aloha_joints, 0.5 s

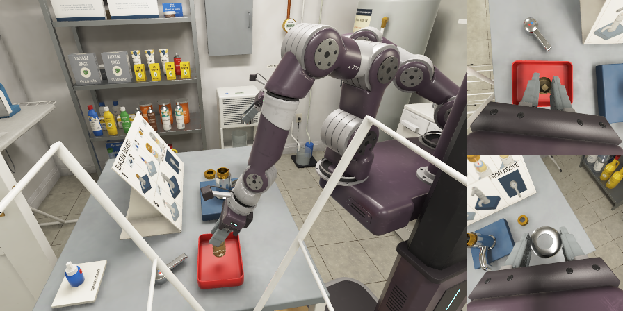R joints -36 56 -5 72 44 25 119, 553 250 228, 31 58 -75, 88 -47 0, 54. L joints 93 -6 68 103 131 18 22, 95 530 107, 21 44 -87, 90 -43 0, 23. Torso joints 732. Base. Camera -393 651 643, 81 -29 -50, -35 -94 -3
[1.619, -0.099, 1.183, 1.805, 2.287, 0.306, 0.392, 0.25, -0.628, 0.977, -0.080, 1.255, 0.764, 0.429, 2.080, 0.58, 0.732, 0.000, 0.000, 0.000]

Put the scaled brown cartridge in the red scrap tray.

[1.618, -0.064, 1.364, 1.637, 2.399, 0.341, 0.276, 0.00, -0.628, 0.977, -0.080, 1.255, 0.764, 0.429, 2.078, 0.47, 0.732, 0.000, 0.000, 0.000]
